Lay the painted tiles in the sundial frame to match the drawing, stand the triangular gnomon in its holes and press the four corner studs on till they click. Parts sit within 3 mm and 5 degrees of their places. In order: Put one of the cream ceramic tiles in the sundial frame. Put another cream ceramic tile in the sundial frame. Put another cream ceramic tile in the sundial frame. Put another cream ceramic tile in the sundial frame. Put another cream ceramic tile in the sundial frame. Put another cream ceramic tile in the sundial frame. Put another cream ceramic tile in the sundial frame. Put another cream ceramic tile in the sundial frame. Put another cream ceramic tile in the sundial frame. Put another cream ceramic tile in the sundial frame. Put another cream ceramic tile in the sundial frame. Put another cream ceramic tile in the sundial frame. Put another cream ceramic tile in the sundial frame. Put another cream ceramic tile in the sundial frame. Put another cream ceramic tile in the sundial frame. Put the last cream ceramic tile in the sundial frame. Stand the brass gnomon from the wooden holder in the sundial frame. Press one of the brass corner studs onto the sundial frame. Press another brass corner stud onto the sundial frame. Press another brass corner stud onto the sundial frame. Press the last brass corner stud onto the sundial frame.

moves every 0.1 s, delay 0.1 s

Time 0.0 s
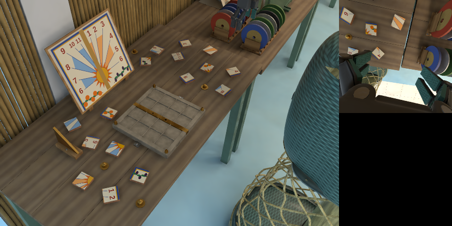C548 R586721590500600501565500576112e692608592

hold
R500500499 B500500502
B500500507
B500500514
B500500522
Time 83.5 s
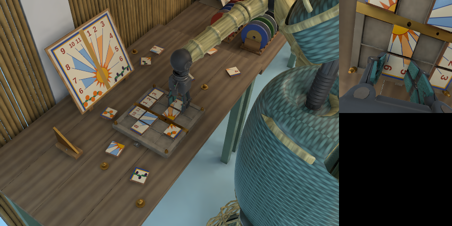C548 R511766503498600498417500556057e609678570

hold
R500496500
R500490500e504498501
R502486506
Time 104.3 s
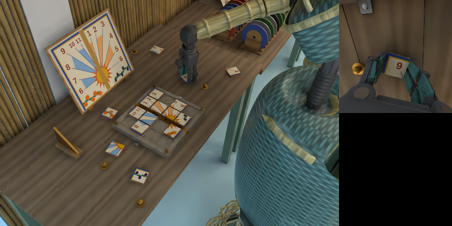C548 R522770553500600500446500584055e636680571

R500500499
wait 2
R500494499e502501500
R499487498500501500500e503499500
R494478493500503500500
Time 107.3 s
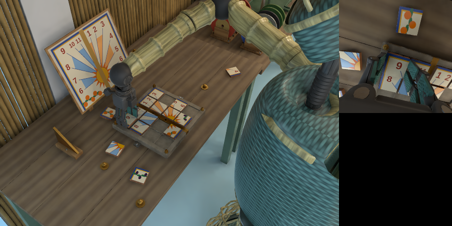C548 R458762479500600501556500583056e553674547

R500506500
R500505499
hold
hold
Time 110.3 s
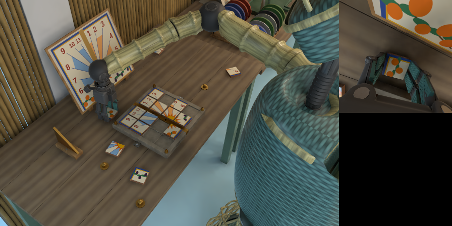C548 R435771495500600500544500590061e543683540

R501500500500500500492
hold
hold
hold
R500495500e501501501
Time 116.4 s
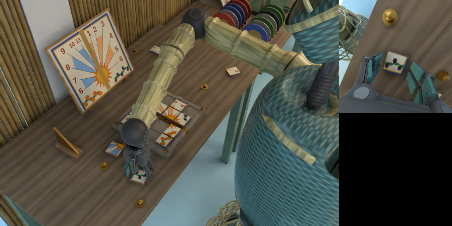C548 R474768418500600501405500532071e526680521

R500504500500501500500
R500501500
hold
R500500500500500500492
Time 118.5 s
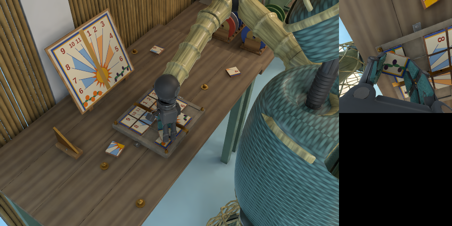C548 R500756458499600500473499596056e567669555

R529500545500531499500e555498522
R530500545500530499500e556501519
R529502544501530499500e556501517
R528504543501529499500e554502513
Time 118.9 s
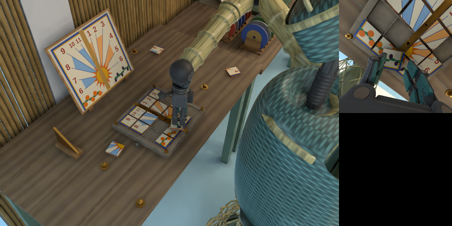C548 R513756478500600500520500598053e592669565

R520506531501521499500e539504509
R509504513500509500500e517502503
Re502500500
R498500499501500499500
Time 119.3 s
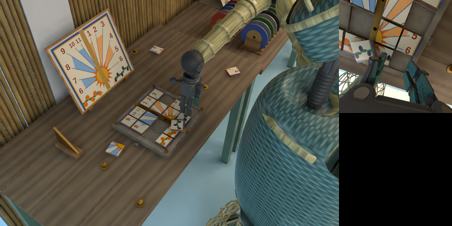C548 R522758491500600500549500587053e609670569

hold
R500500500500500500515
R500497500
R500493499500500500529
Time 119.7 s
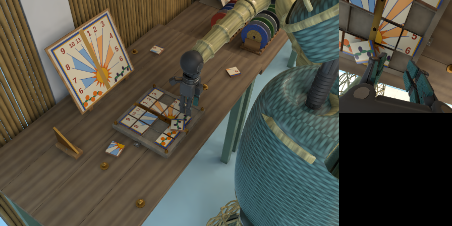C548 R522758491500600500549499587053e608670569

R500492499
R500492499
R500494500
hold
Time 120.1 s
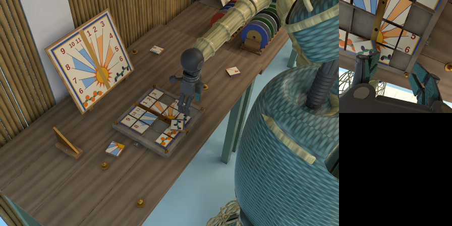C548 R522755491500600500549500587082e609668569

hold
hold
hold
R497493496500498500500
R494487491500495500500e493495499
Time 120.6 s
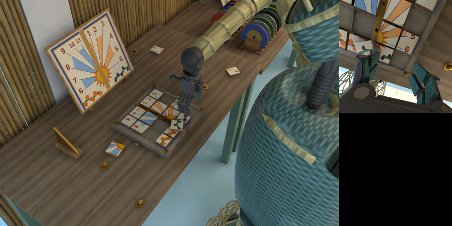C548 R522754491500600500549500587082e609668569

R490488485500491500500e483495496
R486493480500488500500e474496494
R484496476500486500500e469497493
R484500474500484500500e467499492
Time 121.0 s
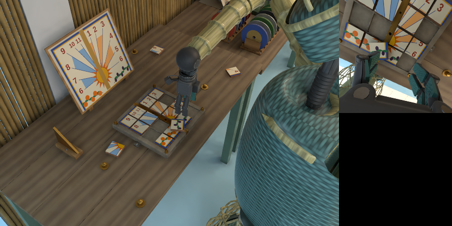C548 R517749484500600500535500594082e602665567

R485505476500485500500e469502492
R487509480500488500500e473505493
R491512486500492501500e481506495
R495513492500495501500e489508498
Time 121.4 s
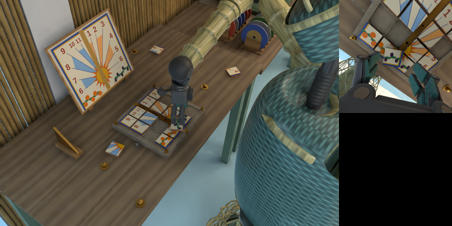C548 R511752474500600501515499599082e588666563

R498509497
hold
R500500499
hold
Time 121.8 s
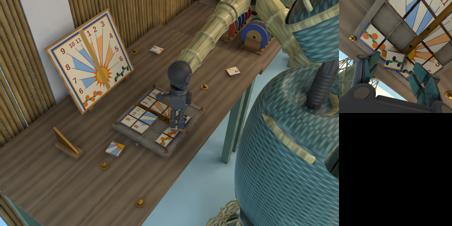C548 R510755473500600501512499599082e585668563

hold
hold
R500508500499498500487
R500515499499496500500
R500516500500497500500
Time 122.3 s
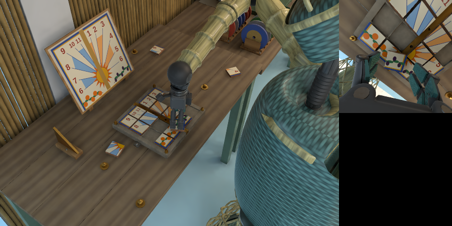C548 R510756473500600500511500599080e585669563

R500513500500499500492e496510499
R500508499
R500504500500500500500
hold
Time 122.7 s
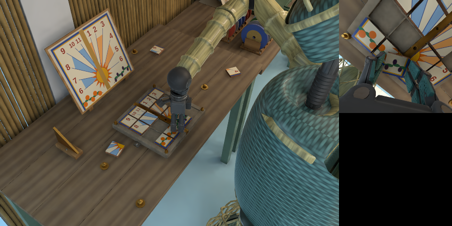C548 R510762473500600500508500600061e583672563

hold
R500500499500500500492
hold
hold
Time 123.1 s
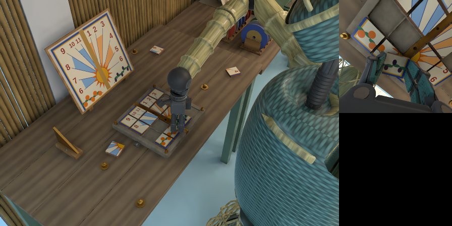C548 R510762473500600500508500600055e583673563

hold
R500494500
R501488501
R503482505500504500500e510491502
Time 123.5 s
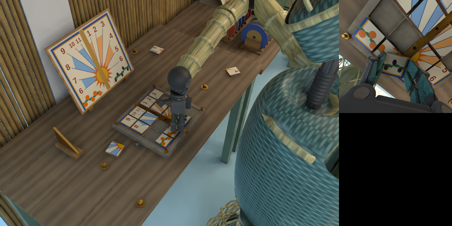C548 R510761473500600500508500600056e583672563

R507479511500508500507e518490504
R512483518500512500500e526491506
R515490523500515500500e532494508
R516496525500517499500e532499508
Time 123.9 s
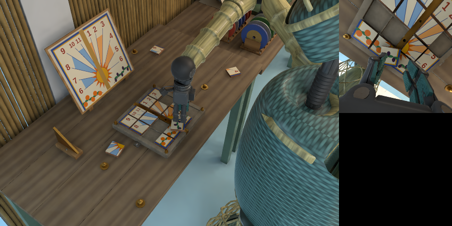C548 R514753479499600500522500597053e591667565

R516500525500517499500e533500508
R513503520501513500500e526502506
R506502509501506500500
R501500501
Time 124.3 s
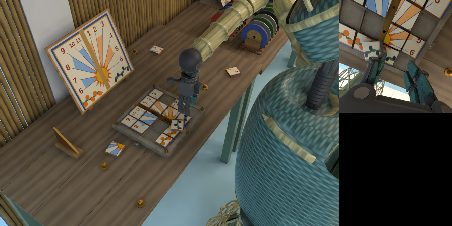C548 R520753489499600500543500590053e605668568

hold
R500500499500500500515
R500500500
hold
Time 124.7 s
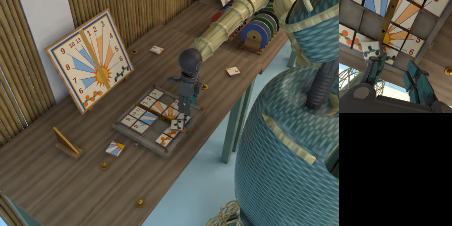C548 R520753488500600500543500590059e606668568

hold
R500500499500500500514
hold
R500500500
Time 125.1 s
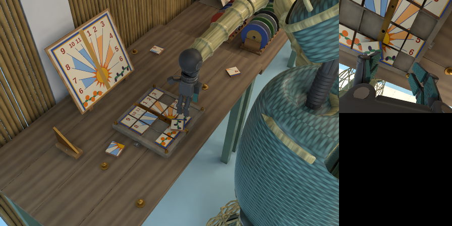C548 R520753488500600500543500590082e606668568

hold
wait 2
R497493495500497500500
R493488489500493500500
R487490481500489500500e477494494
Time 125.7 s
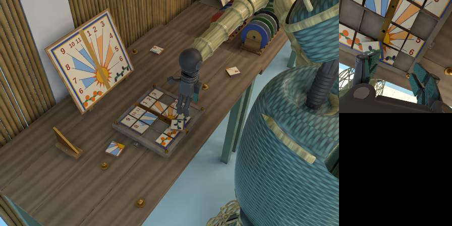C548 R519752488500600500542500591082e605667568

R484495476500486500500e469498492
R483502474500485500500e465502491
R484507476500486500500e467503491
R489511483500490500500e475507493
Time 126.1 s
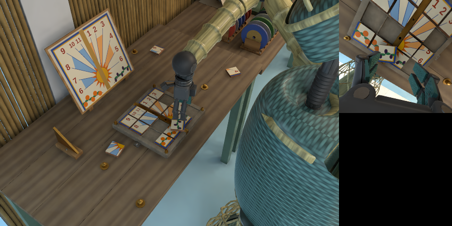C548 R513750478500600500523500597082e593665565

R494514490500494500500
R498510495
hold
hold
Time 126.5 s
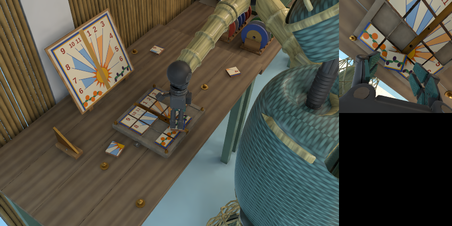C548 R510755473500600500512499599082e584668562

hold
hold
R500508500500498500487
R500515500500497500500
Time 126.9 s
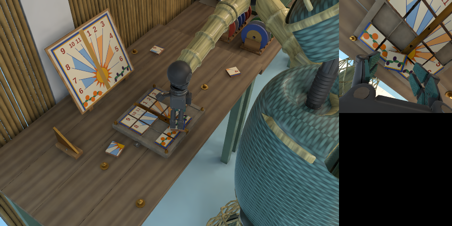C548 R510755473500600500512500599082e585668563

R500516500e498510501
R500513500500500500492e498510501
R500508499e498506500
R500504499e499503500
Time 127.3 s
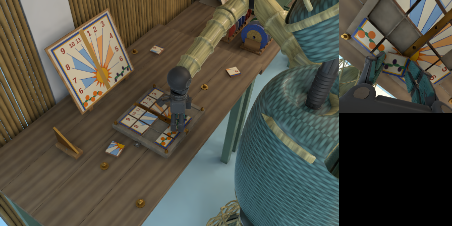C548 R510762473500600500510500599061e583672563

hold
hold
R500500500500500500492
hold
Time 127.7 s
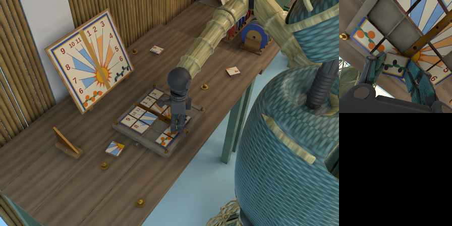C548 R510763473500600500510500599058e583673563

hold
hold
R500494500
R500487501
R503481505500503500500
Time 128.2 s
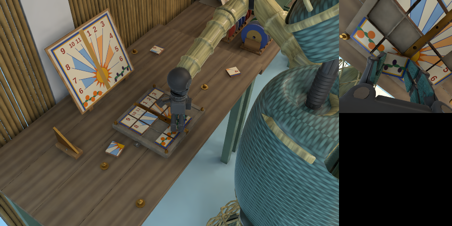C548 R510762473500600500510500599056e583672563

R507479510500507500500e519489505
R512484517500512500500e526494507
R515490524500515500500e533496509
R516496526500516500500e533500508
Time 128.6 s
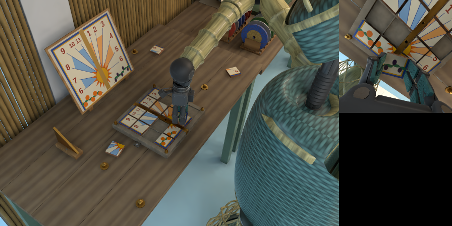C548 R513754478500600500521500598056e591667565

R516500525500517499500e531501507
R516504524500517499500e530502506
R515507523501515500500e529506506
R512513518501512500500
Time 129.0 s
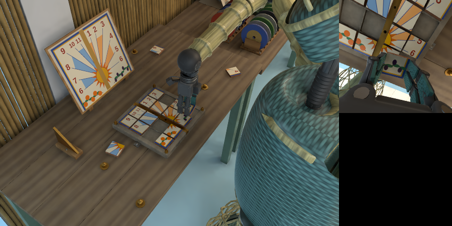C548 R520754489500600500545500590056e606668568

R508518512500508500500
R504517505500504500500
R501513501
R500507500
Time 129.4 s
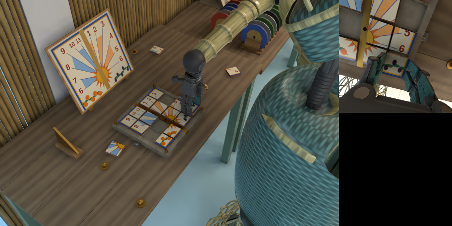C548 R524760495500600500556500583056e613672570

hold
hold
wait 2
R499499499
hold
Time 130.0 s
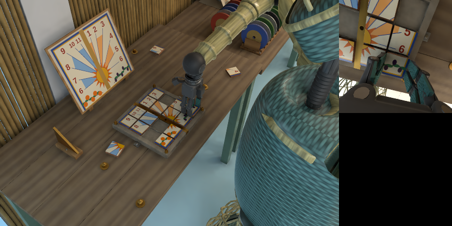C548 R524762495500600501556500583056e612672570

R499499499
hold
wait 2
R500503499
R501506499
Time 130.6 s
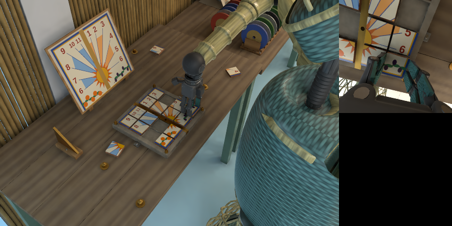C548 R523762495500600501556500583056e612672570

R501505500
R500503500e501505501
hold
hold
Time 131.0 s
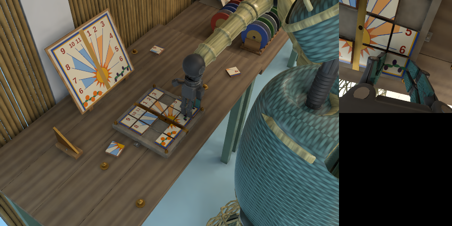C548 R524764495500600501556500583056e612674570

hold
R500498500
hold
hold
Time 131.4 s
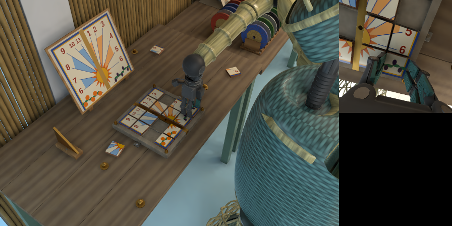C548 R524764495500600501556500583056e612674570

R500501499
hold
hold
hold
R500500500500500500505
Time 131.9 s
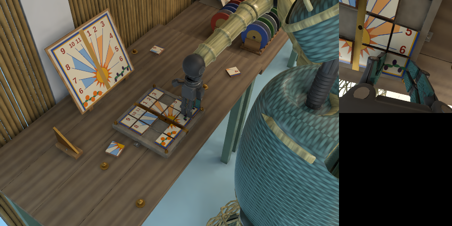C548 R524764495500600501556500583056e612674570

hold
hold
hold
R500496499
